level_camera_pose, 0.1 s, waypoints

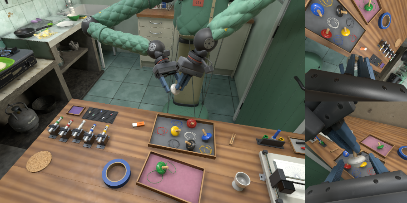R 96 470 619, 39 51 -76, -85 -12 -52, 70. L 113 449 596, -39 90 -17, -89 -42 -18, 9. Camera 692, -1 67 75, 100 1 0
R524618405539551424415488448070 L528612399461590483411458482009

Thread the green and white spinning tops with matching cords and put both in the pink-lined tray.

R524618404539551424415488449070 L528612399461590483411458482000
